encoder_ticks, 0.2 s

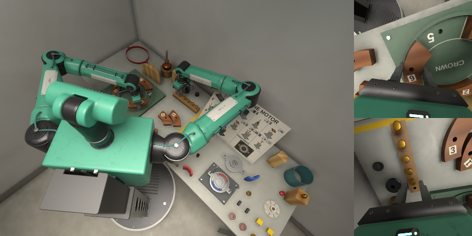R joints 98 50 -110 109 -89 75 8, 552 -254 79, 0 1 -100, -76 65 0, 33. L joints 90 21 -104 114 84 -77 -153, 450 13 55, 0 0 -100, 92 39 0, 49. Torso joints 573. Base. Camera -146 -245 1015, 47 0 -88, 8 -100 4
3165,2619,793,3285,1030,2898,2138,33,3077,2285,860,3348,3004,1174,306,49,573,0,0,2048

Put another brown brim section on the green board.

3161,2617,792,3281,1028,2895,2136,33,3076,2283,859,3346,3003,1175,307,39,573,0,0,2048
